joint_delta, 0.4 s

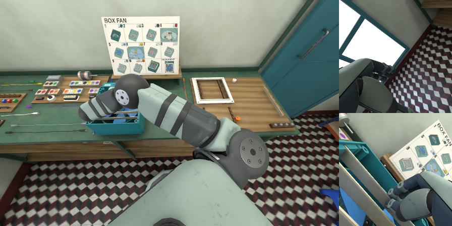R joints 108 -21 34 63 71 12 29, 642 -64 127, 33 -24 -91, 77 -49 41, 0, tips 14 37 102, 21 45 106, 6 44 106, -8 36 47. L joints 153 33 -104 127 -58 8 -34, 141 589 169, 0 0 -100, -63 -78 0, 81, tips 13 10 103, 18 -89 104, 3 -89 105, -11 -90 102. Torso joints 720. Base. Head -37 57. Camera 110 -38 640, 43 -32 -84, -60 -80 0

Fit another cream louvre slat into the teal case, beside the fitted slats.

R495500497498498502501500t507540466i491473483m496474480r500500500 B500500500
